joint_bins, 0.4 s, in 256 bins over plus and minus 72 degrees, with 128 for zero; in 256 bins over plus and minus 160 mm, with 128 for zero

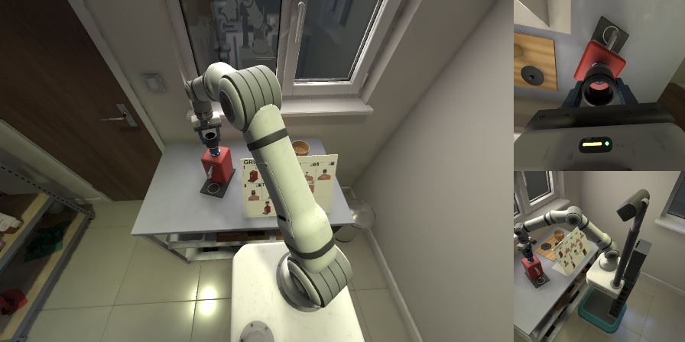R joints -30 39 77 0 64 -165, 601 320 1080, -1 0 -100, -26 97 0, 59. Torso joints 575. Base. Camera -1 146 1600, 62 -3 -78, -5 -100 0

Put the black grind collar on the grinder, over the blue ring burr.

128 129 129 128 126 128 124 128 128 128 128
